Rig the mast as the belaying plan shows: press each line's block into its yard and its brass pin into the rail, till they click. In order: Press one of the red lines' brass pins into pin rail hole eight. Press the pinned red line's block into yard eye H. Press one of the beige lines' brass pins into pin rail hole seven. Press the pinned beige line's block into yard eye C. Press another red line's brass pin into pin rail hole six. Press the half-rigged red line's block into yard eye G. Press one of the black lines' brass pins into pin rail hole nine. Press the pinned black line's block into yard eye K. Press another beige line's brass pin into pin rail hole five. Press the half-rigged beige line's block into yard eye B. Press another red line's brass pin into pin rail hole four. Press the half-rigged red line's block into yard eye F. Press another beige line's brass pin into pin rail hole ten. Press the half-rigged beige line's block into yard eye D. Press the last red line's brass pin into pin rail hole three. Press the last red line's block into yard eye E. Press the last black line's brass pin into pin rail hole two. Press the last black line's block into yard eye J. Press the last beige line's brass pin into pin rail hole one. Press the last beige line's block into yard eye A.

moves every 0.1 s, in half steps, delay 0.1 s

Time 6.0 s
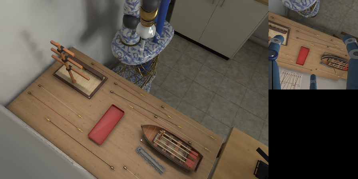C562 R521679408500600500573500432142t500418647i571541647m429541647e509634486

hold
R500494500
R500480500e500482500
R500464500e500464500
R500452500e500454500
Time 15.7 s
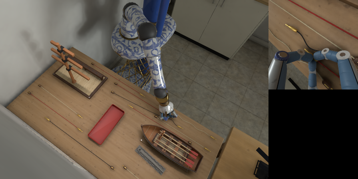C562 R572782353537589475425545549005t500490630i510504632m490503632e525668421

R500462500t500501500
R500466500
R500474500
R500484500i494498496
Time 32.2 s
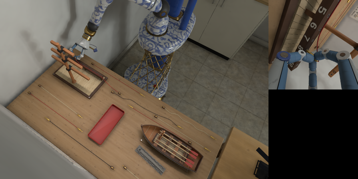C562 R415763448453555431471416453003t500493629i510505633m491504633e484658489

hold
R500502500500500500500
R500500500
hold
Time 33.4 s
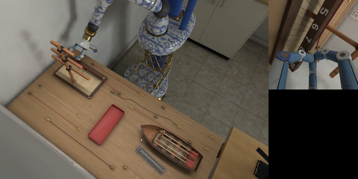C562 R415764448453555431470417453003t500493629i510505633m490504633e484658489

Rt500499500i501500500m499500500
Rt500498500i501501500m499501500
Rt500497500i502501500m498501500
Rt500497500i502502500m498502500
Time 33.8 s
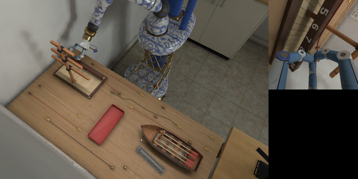C562 R415764448453555431470417453006t500492629i511505633m489505633e484658489

Rt500495501i504503500m496503500
Rt500495502
Rt500495503i502502500m498502500
hold
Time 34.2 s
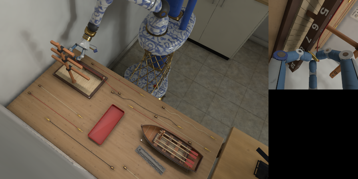C562 R415764448453555431470417453015t500486631i515508633m486507633e484658489

R500498500t500498501
R500492500
R500484500
R500474500502500500500
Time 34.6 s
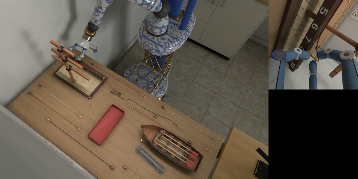C562 R415763448453555431470417453018t500484632i515508633m485508633e485657490

R502470498508498495500
R502474496519494491500
R500478496531492488500
R498482494543490483500
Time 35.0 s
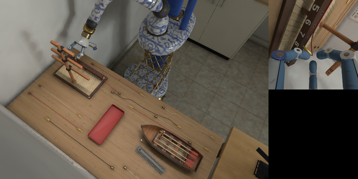C562 R415758448457563436469423445018t500483632i515509633m485508633e490651488

R498484494549486479500
R496488494553484478500e529506420
R494490494553484476500t500504501i496498500m504498500e524528404
R495492492552484474500t500505501i495497500m505498500e512546407
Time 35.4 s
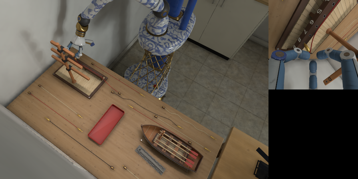C562 R415755448473586458467450420018t500483632i515508633m485508633e496651474

R498498494550484475500t500505500m505498499e499560424
R498504496546484475500t500505500i495497500m505497500
R500506496542486475500t500505500i495497500m505497500
R500506498533488480500t500505500i495497500m504497500
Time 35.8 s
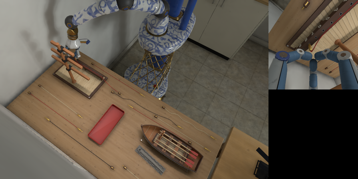C562 R414755447492599488471487405004t500490633i509505633m491505633e494664461

R502506500521492487500i497498499m502499499
Rt500503498i496498497m504498497
Ri496497497m505497497
R500500500500500500500t500503498
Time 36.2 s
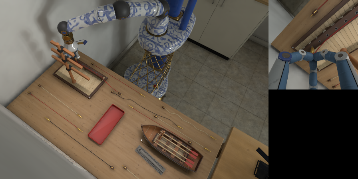C562 R415756447501600501475501403000t500493633i507504634m493504633e491670460

Rt500503498
hold
R500502500
R498508502
R498518504
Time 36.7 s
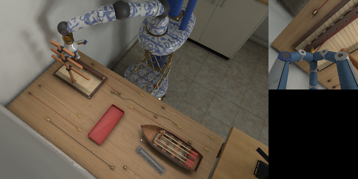C562 R415756448501600501475501403000t500492633i507504634m494504634e491671460

R498522504
R500524502498498500500
R500522500
R500524500500500500500t500508494i489494491m511493491
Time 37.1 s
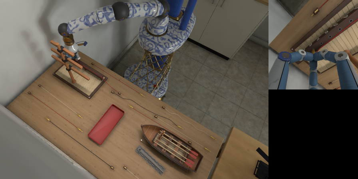C562 R414760448500600500476501403000t500492633i507504633m494504633e490672460

R500530500t500516487i479489480m520488480
R500530500t500522480i472485468m527484468
R500530500t500520482i474486471m525485471
R500532500t500520484i474486473m524485473
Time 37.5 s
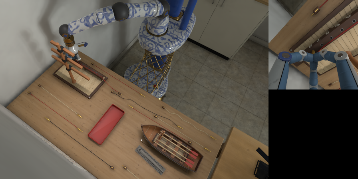C562 R414762448500600501476501403000t500494631i506502630m496504630e490673460

R500532500
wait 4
R500530500
R500526500t500516488i478488479m521487479
R500518500t500505496i489495492m509494492
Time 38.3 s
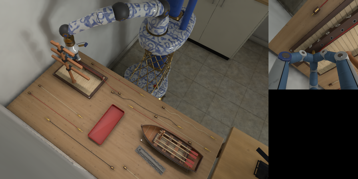C562 R414762448500600501476501403000t500494630i506502630m496504630e490673460

R500508500t500495501i502502501m496501501
R500494500t500492503i506505503m492504503
R500478500t500491503i507506503m491504503
R502464502i505504502m494503502
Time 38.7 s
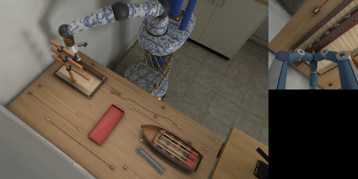C562 R414761448501600501476501403009t500487632i511506632m490506632e490672460

R504458506t500499501i502501501m498501501
R511460517t500501500e518468499
R520462531
R531464546
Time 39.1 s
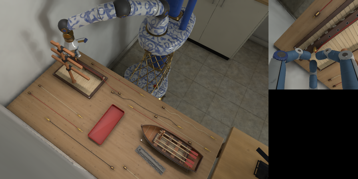C562 R417752452500600501476501403013t500486633i513507633m487507633e494665461

R538470558
R540474559
R536480554
R527486540
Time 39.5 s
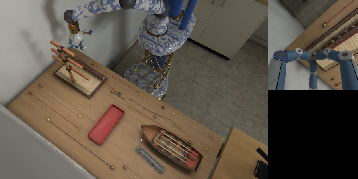C562 R424747463500600500476500403013t500486633i513507633m487507633e500653464

R518492527
R509496513
hold
hold
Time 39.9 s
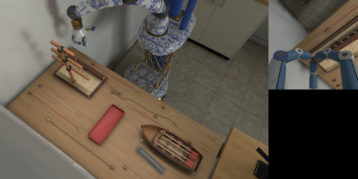C562 R427746467500600501476501403013t500486633i513507633m487507633e501650466

hold
Rt500497502i502501502m498501502
Rt500483511i514508511m486508511
Rt500462516i536521517m464521517
Rt500446512i546526512m454526512
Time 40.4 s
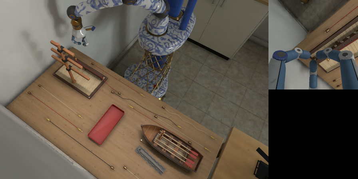C562 R427746467501600501476501403033t500475641i521512641m479512641e501651465

Rt500454503i540523502m460523502
Rt500470497i527515496m473515496
hold
hold
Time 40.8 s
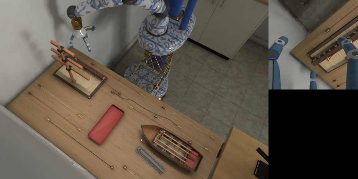C562 R427746467501600501476501403141t500421648i568539648m432539648e501651465

hold
R504500496500504500500t500510500i495498500m505497500
R507502489500508498500t500513500i490495500m510494500
R515506481498514496500t500511500i490494500m510495500
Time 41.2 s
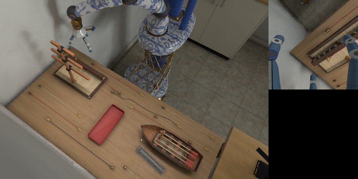C562 R427746466501600501474501404138t500424647i568539647m433538647e502651465

R522508474498520494500t500507499i491495499m510495499e507506484
R530510468497526492500t500505500i490495500m510495500e511508479
R534510462497530490500t500505500i490494500m510494500e509508481
R534512462495534488500t500505500i489494500m511494500e509506483
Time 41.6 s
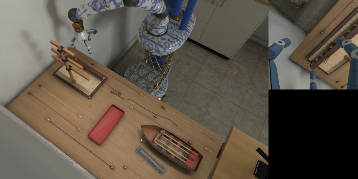C562 R431747462504600499462501408114t500434647i556533647m444532647e503651462

R534512462497534488500t500507500i490494500m510494500
R535512460497532488500t500508500i490494500m510494500
R535512460499532488500t500508500i490494500m510494500
R536512462499532488500t500508500i490494500m510494500
